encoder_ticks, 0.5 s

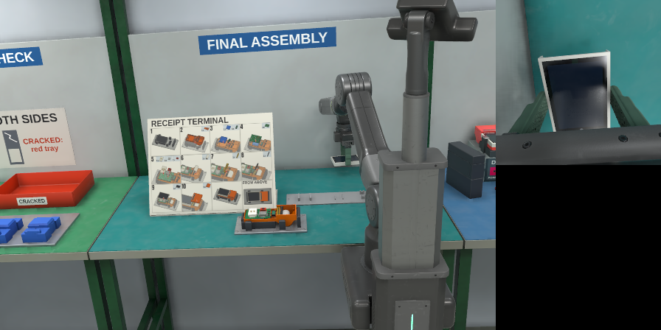R joints -10 63 42 0 75 -86, 758 50 67, 0 0 -100, -100 -10 0, 75. Torso joints 462. Base. Camera -1277 261 840, 93 8 -36, 6 -100 -7
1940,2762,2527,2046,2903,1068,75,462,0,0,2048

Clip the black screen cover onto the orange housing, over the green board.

1865,2605,2798,2045,2789,1160,65,462,0,0,2048
